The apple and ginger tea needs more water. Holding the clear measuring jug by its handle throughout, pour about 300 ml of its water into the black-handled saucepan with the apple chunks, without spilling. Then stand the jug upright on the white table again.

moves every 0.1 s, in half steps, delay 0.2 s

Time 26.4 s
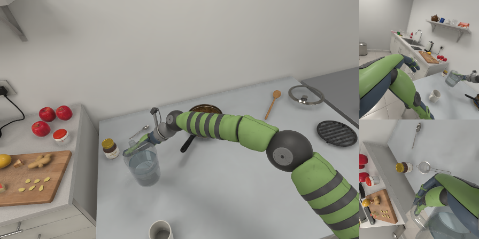C544 R437659382410518461497587549011t508527646i522548643m507558645e562606332 L494616230497562579599512495118t515527641i523390644m506390644e570554108

R596480579498532495500i500506500m499497498e552456501
R599488580498532495500t507499500e549460500
R599490580497534497500e545464498
R601492581495534496500t507500500i500501500e541470497
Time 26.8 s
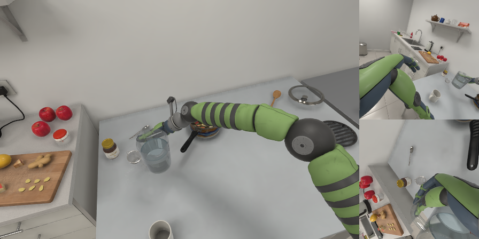C544 R451656397404519478506587549014t508526646i523553643m508558645e572597332 L494616230497562579599512495118t515527641i523390644m506390644e570554108

R602492579495534496500t507504501i500497499m498495498e539472497
R603492577495534496500i500497499e535474495
R601492575497534497500t507502501i500499500e532474494
R603492575497534497500t507500501m498495499e527478495
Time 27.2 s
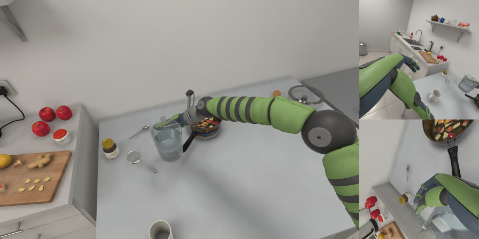C544 R467656412402519497515587547012t508528646i523552642m508559644e580592332 L494615230497562579599512495118t515527641i523390644m506390644e570554108

R601492575497534497500t507498501i500502501e523480493
R604492574495534496500e519484494
R603492571495534496500e515486494
R603492569495534496500t507501500i500499499m498494498e513488494
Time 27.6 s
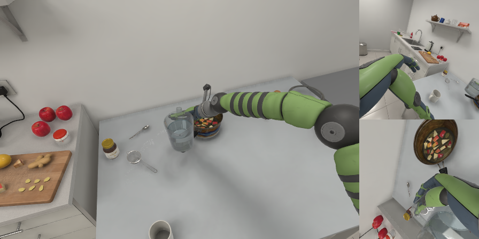C544 R484655426403519516524587544013t508528646i523553643m508560645e585589332 L494616230497562579599512495118t515527641i523390644m506390644e570554108

R603492569497534497500t507504500i499498499e508490494
R603492569496534499500i499497499m498494498e504494495
R602492567496534499500t507503501i500499500e501496496
R602492567494534498500t507500500i500501500e499498497
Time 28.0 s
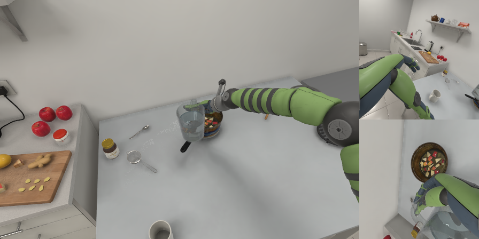C544 R501655439408520535533586539012t508529646i522552642m508560645e588587331 L494616230497562579599512495118t515527641i523390644m506390644e570554108

R601490564494534498500t506498501i501502501e494500498
R601492564496536501500i500502501m498494499e489504501
R599492561496536501500t507498501e487508502
R602492560496536501500i500501500m498495498e484510503
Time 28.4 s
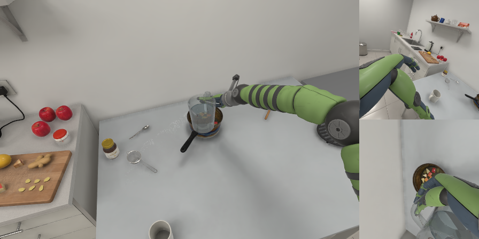C544 R518655451417520552540586532013t508528646i523553643m508560645e588587331 L494615230497562579599512495118t515527641i523390644m506390644e570554108

R602490560496534499500t507500500e482514504
R601490558496536499500e477518507
R601490558499536497500t507503500i500498499m498494498e472522507
R603488558501538498500t507503501e468528508
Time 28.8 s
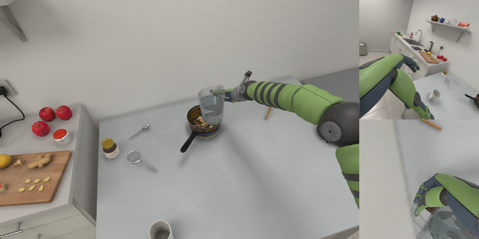C544 R535655463429520567546586524015t508527646i523554643m508560645e586588332 L494616230497562579599512495118t515527641i523390644m506390644e570554108

R603488558501538496500t507501501i500499500e463536510
R603486558502540494500t507499501i500501501m498494499e459544514
R603486556503540492500m498495499e456554519
R598488554503540491500t507498501e455564521
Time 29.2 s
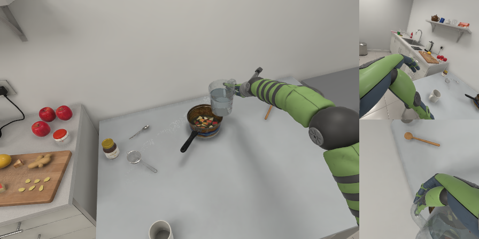C544 R553654474445519582553584516013t508528646i523553643m508560645e580593333 L494616230497562579599512495118t515527641i523390644m506390644e570554108

R591494550503538491500i500501500e457576526
R572502544504534489500
R556512534505528487500t507501500i500499499m498494498
R537526523506522483500t507505501i500497499m498493498
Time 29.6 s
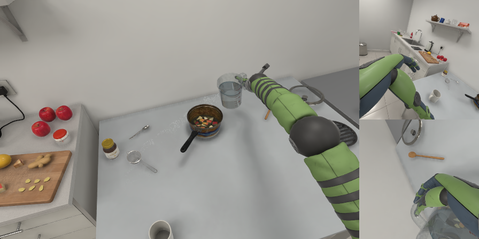C544 R569653484466519592561579507015t508527646i523554643m508560645e572604337 L494616230497562578599512495118t515527641i523390644m506390644e570554108

R521538512506516481500t507508500i499496498m498493497
R504546501507510479500t507506500i499497499
R491546495507506479500t507502500i500499500m498494498
R484542490506502481500t506500500i500502501e452562492
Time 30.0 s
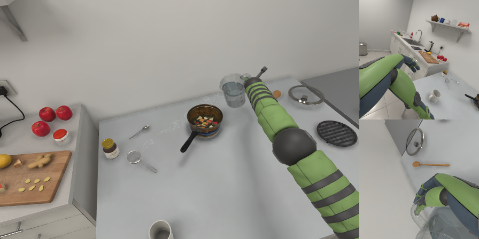C544 R574659488477517596571571504010t509530646i522550642m508560645e565617339 L494616230497562579599512495118t515527641i523390644m506390644e570554108

R484534490506502483500t506499500i501503501e459558490
R487524489504500489500t506498501m498494499e465548490
R491514490501500492500t507498501i501502501
R494504492499500496500m498495499
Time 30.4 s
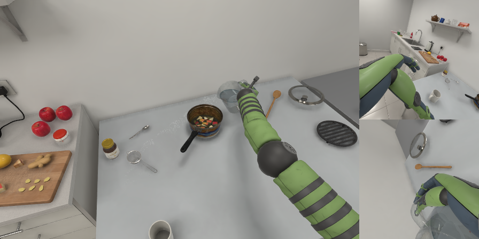C544 R571667487480514597579561507013t508528646i523553643m508560645e557628337 L494616230497562578599512495118t515527641i523390644m506390644e570554108

R496498494499500502500
Rm498496498
R501494496497500508500t507501501
R501494496
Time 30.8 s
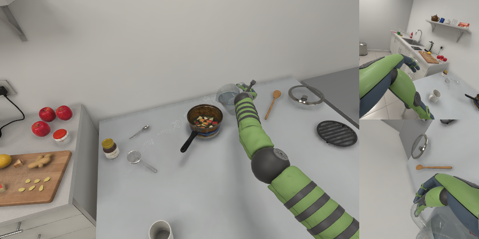C544 R570668486480513597580559508015t508526646i523554643m508559645e555631336 L494616230497562579599512495118t515527641i523390644m506390644e570554108

R503494497496500507500t507502501i499499500m499496499
Rt507504500i499498499m499495498
Rt507506500i499497498m499494498
R501492496i500497499m498494498
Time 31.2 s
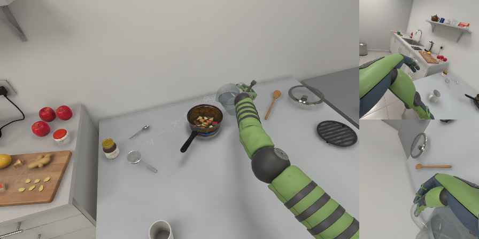C544 R570668486480513597579561508013t508527646i523553643m508559645e555630336 L494616230497562579599512495118t515527641i523390644m506390644e570554108

R499492496t507503501i500499500m498494498
R499490496497500501500t507500501i500496501m498490499
R496488494499500497500t507499501i500497501m498491499
R494484494500500494500t507498500i500498500
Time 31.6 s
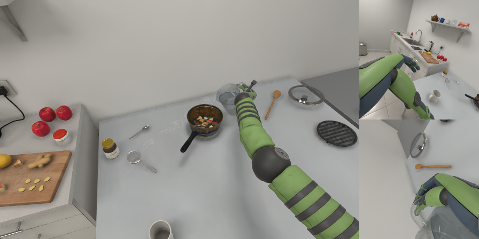C544 R570668486480513597579561508011t508529646i522550643m508559645e555630336 L494616230497562579599512495118t515527641i523390644m506390644e570554108

R488480492503500491500i500501500e476534490
R486478491505500485500t507500500e471546486
R484478490506500481500m499494498e469554485
R484478490508500477500t507501501e475548487
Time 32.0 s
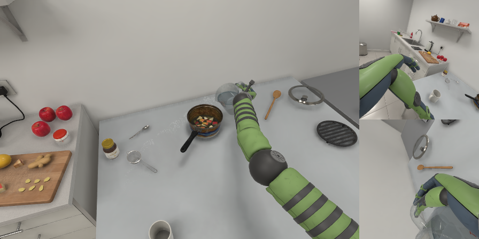C544 R569666486481512597583555510013t508525646i522549643m507557646e551635334 L494616230497562579599512495118t515527641i523390644m506390644e570554108

R490480492507502479500e484546492
R492484493505502479500t507500501e488544492
R494486494504500482500e491538495
R494486494505500487500e493528496
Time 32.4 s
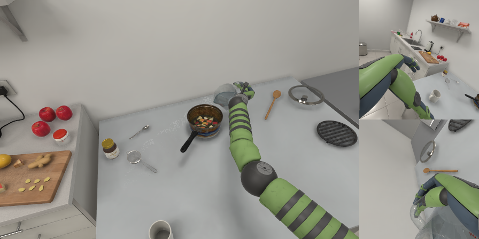C544 R566664485483509598590542512014t508524646i522549643m507556646e547644332 L494616230497562578599512495118t515527641i523390644m506390644e570554108

R494488494504500489500e495522496
R496490494503500492500e498518495
R498490495501500492500e499520496
R498490495501500492500e499520496
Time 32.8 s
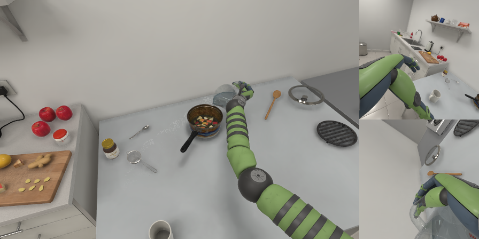C544 R565663484483507598593533513014t508523646i522549643m507556645e546650331 L494616230497562579599512495118t515527641i523390644m506390644e570554108

R498488495501500492500e500516500
R495488496503500492500e501510498
R495488496502500494500e501506498
R496488494503500492500t507502500e499506502
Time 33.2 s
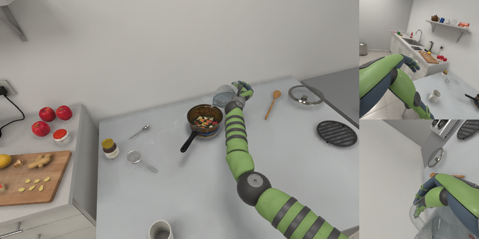C544 R564662484484506598595527514014t508523646i522549643m507555645e545654330 L494616230497562579599512495118t515527641i523390644m506390644e570554108

R496490494501500492500e500510500
R496490494501500492500e500510500
R498488495500500494500e501508498
R498488495500500494500e500504500
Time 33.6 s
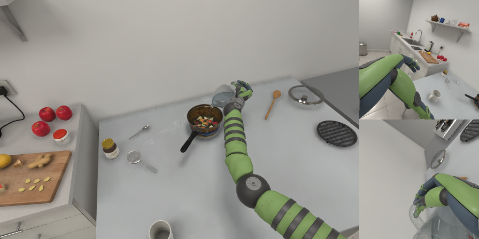C544 R563661484484505599597522515014t509523646i522549643m507555645e545657330 L494616230497562579599512495118t515527641i523390644m506390644e570554108

R496488494500500494500e500506500
R495490496503500492500e502508501
R495490496503500492500e502508501
R496488494503500492500e500506500
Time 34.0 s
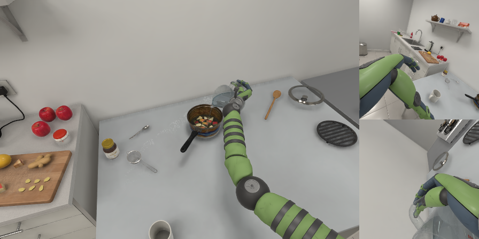C544 R562660483484504599597517515014t510523646i522549643m507555645e545659330 L494616230497562579599512495118t515527641i523390644m506390644e570554108

R496490494501500492500e501508498
R494490494501500492500e501510498
R496490494501500492500e501508503
R496490494502500494500t504501500e500506500
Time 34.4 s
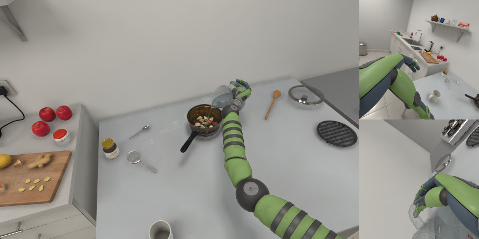C544 R561659483484503599598511515014t510523646i522549643m507555645e545662329 L494616230497562579599512495118t515527641i523390644m506390644e570554108

R496488494502500494500e500504500
R495490496502500494500i501501501e503506499
R497490497500500494500e503504499
R499492497499500496500e503502499
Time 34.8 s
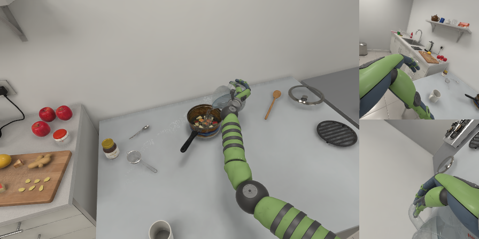C544 R560659482484502599599506515014t510523646i523549643m507555645e545664329 L494616230497562579599512495118t515527641i523390644m506390644e570554108

R499492496499500497500e500498500
Re499496502
Re499496502
Re499494502
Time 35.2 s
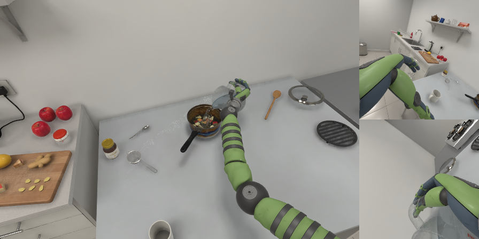C544 R560658482485501599599503515014t510523646i523550644m506554645e546665329 L494616230497562579599512495118t515527641i523390644m506390644e570554108

Re499492502
Re499492502
Re499492502
R501494498e500492500
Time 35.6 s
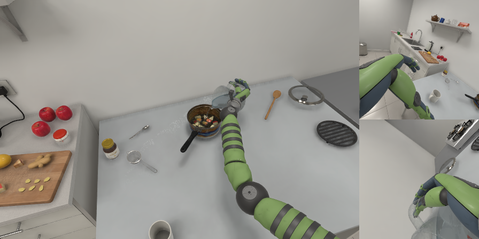C544 R560658482485501599599503515014t510523646i523550644m506554645e546665329 L494615230497562579599512495118t515527641i523390644m506390644e570554108

Re501494503
Re501494503
Re501496503
Re500494500
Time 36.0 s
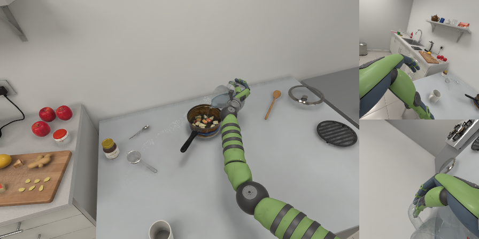C544 R559658482485501599599503515014t510523646i523550644m506554645e546666329 L494616230497562579599512495118t515527641i523390644m506390644e570554108

Re500494500
Re499494502
Re499494502
Re499494502
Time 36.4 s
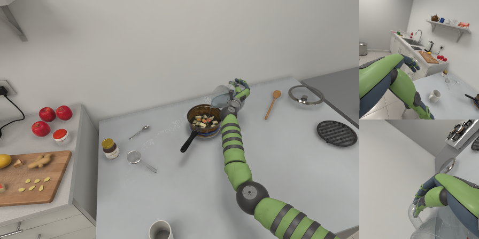C544 R559658482485501599599503515014t510523646i523550644m506554645e546666329 L494616230497562578599512495118t515527641i523390644m506390644e570554108

Re499492502
Re500492500
Re500494500
Re500494500
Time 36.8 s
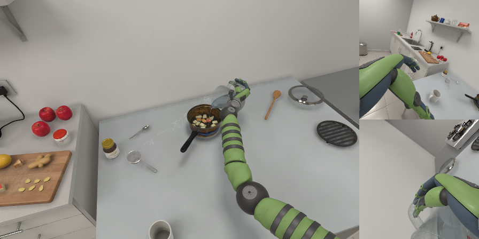C544 R559658482485501599599503515014t511523646i523550644m506554645e546665329 L494615230497562579599512495118t515527641i523390644m506390644e570554108

Re500496500
Re500494500
Re499494502
Re499492502
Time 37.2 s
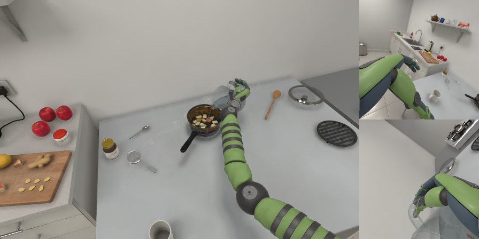C544 R560658482485502599599503515014t511523646i523550644m506554645e546666329 L494616230497562579599512495118t515527641i523390644m506390644e570554108

Re499494502
Re500494500
Re500494500
Re500494500
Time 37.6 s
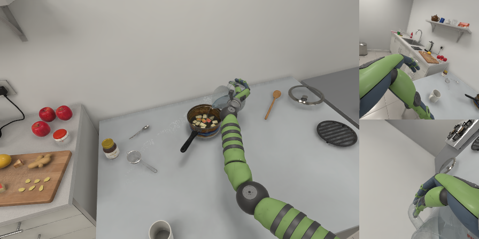C544 R560658482485502599599503515014t511523646i523550644m506554645e546666329 L494616230497562579599512495118t515527641i523390644m506390644e570554108

Re499492502
Re500496500
Re500494500
Re500494500
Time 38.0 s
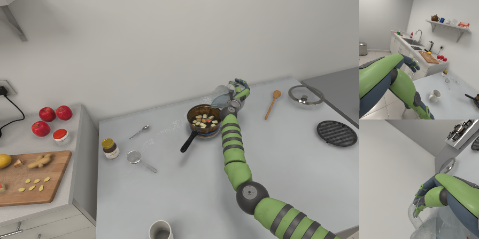C544 R560658482485502599599503515014t511523646i523550644m506554645e546665329 L494616230497562579599512495118t515527641i523390644m506390644e570554108

Re500494500
Re499494502
Re499494502
Re500494500
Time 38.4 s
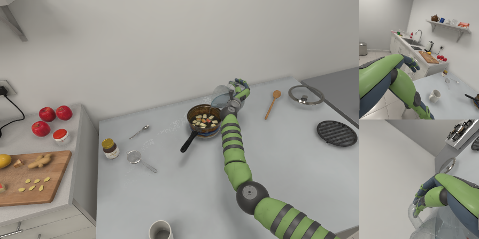C544 R559658482485502599599503515014t511523646i523550644m506554645e546666329 L494616230497562578599512495118t515527641i523390644m506390644e570554108

Re500494500
Re500494500
Re499494502
Re500494500
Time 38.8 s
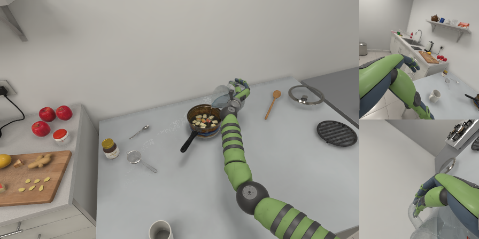C544 R559658482485502599599503515014t511523646i523550644m506554645e546665329 L494616230497562579599512495118t515527641i523390644m506390644e570554108

Re500494500
Re500494500
Re501498503
R501494496500500500500e499498502
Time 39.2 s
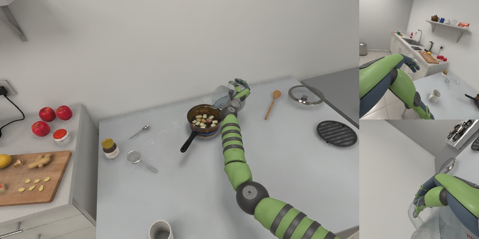C544 R560658482485502599599503515014t511523646i523550644m506554645e546665329 L494615230497562579599512495118t515527641i523390644m506390644e570554108

R501492496501500498500e500500500
R499492496e499498502
R497492497501500496500e502502501
R497492497499500496500e502502501
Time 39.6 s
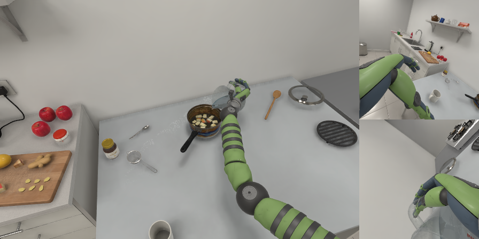C544 R559658482485501599599502515014t511523646i523550644m506554645e546666329 L494616230497562579599512495118t515527641i523390644m506390644e570554108

R498492495499500496500e500502500
Re499500502
Re498496499
R501494498500500500500e501496503
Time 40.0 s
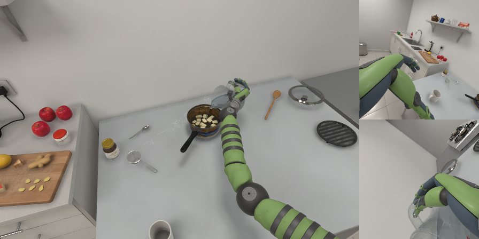C544 R559658482485501599599499515014t511523646i523550644m506554645e546667329 L494615230497562579599512495118t515527641i523390644m506390644e570554108

R501494498e499492502
Re501496503
Re499494502
Re499494502
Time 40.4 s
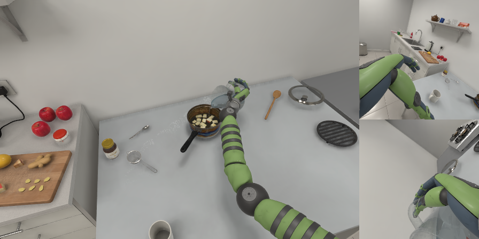C544 R559658482485500599599499515014t511523646i523550644m506554645e546667329 L494616230497562579599512495118t515527641i523390644m506390644e570554108

Re499494502
Re499494502
Re499494502
Re499492502
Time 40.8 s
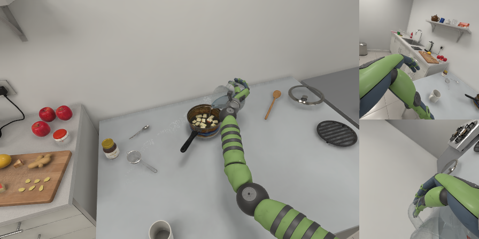C544 R559658482485500599599499515014t511523646i523550644m506554645e546667329 L494616230497562579599512495118t515527641i523390644m506390644e570554108

R503494497497500503500e499492504
R507498498496500507500e497484503
R512500502493500514500e497472503
R518504504490500522500e496460505
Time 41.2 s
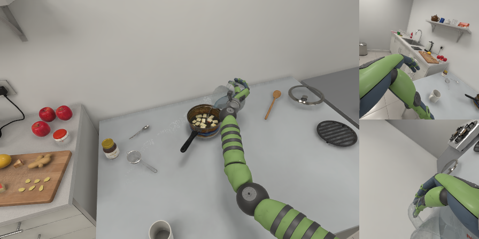C544 R559658482485501599599500515013t511524646i523550644m506554645e546667329 L494616230497562578599512495118t515527641i523390644m506390644e570554108

R521508505488500530500e497448509
R523512506486500535500e498438506
R525514507484500541500e501426509
R525514507484500541500e506422513
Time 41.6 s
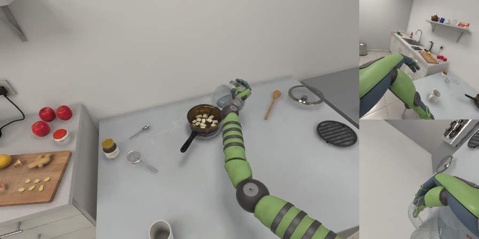C544 R562660483484504599598515515014t511524646i523550644m506554645e545660330 L494616230497562579599512495118t515527641i523390644m506390644e570554108

R525514507481500542500e512420515
R525514507481500542500e519424517
R526516505481500542500e525422521
R528520505481500542500e532426524
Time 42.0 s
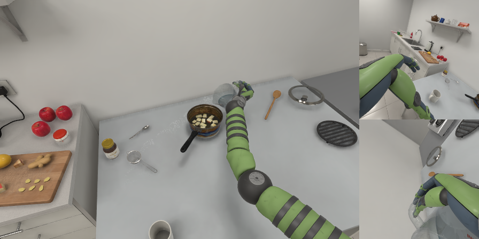C544 R566663485483508598592538513014t511524646i523550644m507554645e547649332 L494616230497562579599512495118t515527641i523390644m506390644e570554108

R531526508482500540500e542430527
R533530507482500540500e547436529
R538534507484500541500e550442526
R540536495485500539500e545438522
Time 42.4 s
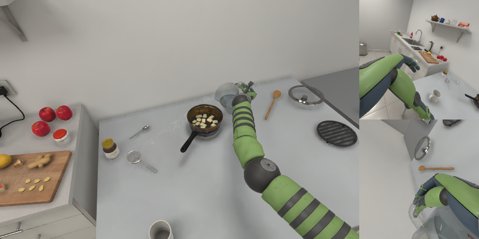C544 R571669486481513597581559508014t511524646i523550644m507555645e552638335 L494615230497562579599512495118t515527641i523390644m506390644e570554108

R542538483486500535500e542432514
R547538461485500531500e537412502
R550540441486500529500e544392496
R551542424487500527500e556378492
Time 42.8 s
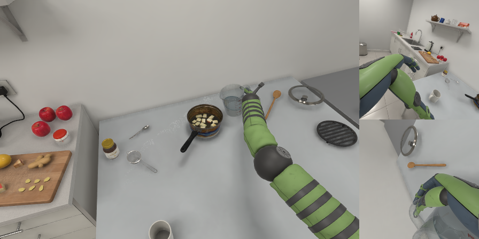C544 R577676485478516596567574503014t510524646i523550644m507556645e558628338 L494616230497562578599512495118t515527641i523390644m506390644e570554108

R552544416489500526500e580374496
R546546421490500522500e595390501
R539546429491500520500e601412507
R524542447491500514500e585448510
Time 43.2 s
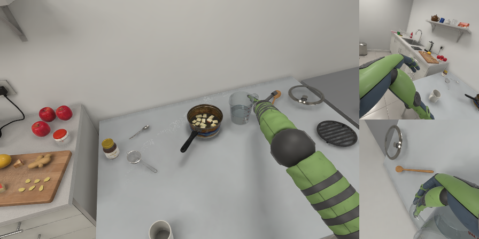C544 R586684472476517596557582499014t510524646i523550644m507556645e569608337 L494615230497562579599512495118t515527641i523390644m506390644e570554108

R517540463492500510500e561478514
R507536479e532500513
R505532487497498503500e509514511
R503524492498498499500e493518508
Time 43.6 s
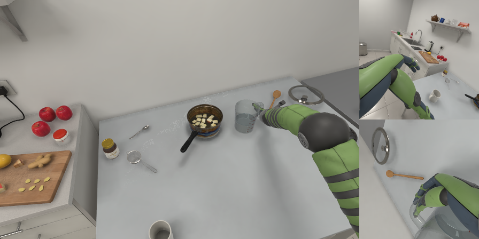C544 R589691466475518595552585497014t510524646i523550644m507556645e582601339 L494615230497562579599512495118t515527641i523390644m506390644e570554108

R501514496501498496500e486516504
R499506497503500491500e478518503
R501502498504500489500e473518499
R499500496503500486500e467518497
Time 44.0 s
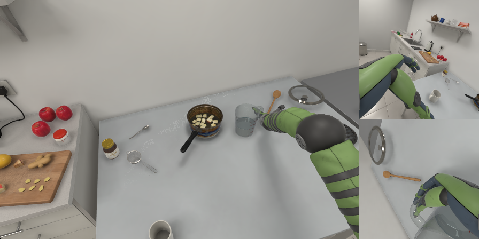C544 R589695465475518595555584499014t510524646i523550644m507556645e580604339 L494615230497562579599512495118t515527641i523390644m506390644e570554108

R501498496502500488500
R501496496503500492500
R501498496501500496500
hold
